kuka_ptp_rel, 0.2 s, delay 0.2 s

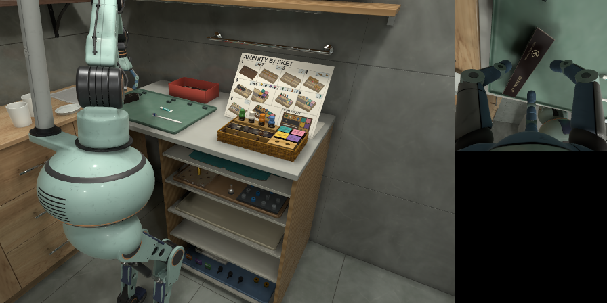R joints -42 42 76 -6 56 147, 431 400 913, -1 0 -100, -20 -98 0, 72, tips 0 -44 147, 38 22 147, -37 22 147. Torso joints 263. Base. Camera -613 -718 1390, 77 40 -50, 47 -88 2

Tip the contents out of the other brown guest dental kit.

PTP_REL {A1 0.21, A2 1.73, A3 0.19, A4 -0.14, A5 -1.93, A6 0.06}
GRIP(66.3)
SET_thumb({thumb_x 0.0, thumb_y -1.2, thumb_z 0.4})
SET_index({index_x 2.6, index_y 1.8, index_z 0.5})
SET_middle({middle_x -3.0, middle_y 1.5, middle_z 0.4})
